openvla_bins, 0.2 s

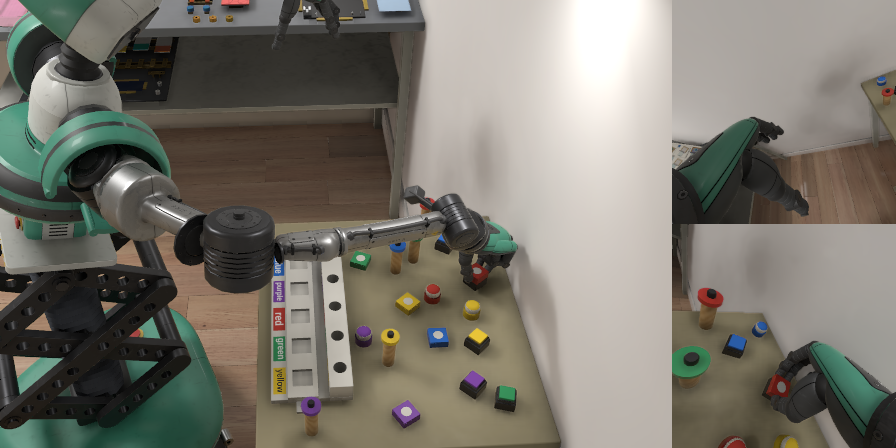R 248 79 1293, 1 72 69, 75 -46 47, 24, tips 14 24 124, 24 63 126, 6 64 126, -10 43 56, -22 42 51. L -56 -350 1384, -1 74 67, -91 28 -32, 96, tips 15 12 123, 21 -106 124, 4 -106 125, -13 -107 122, -28 -104 102. Base. Camera 960, 1 -74 -67

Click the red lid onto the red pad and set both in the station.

120 121 119 128 123 123 26 127 122 131 128 131 130 128 131 130 128 129 128 128 128 128 128 128 128 128 128 128 255 128 128 128 128 128 128 128 128 128 128 128 128 128 128 128 128 128 128
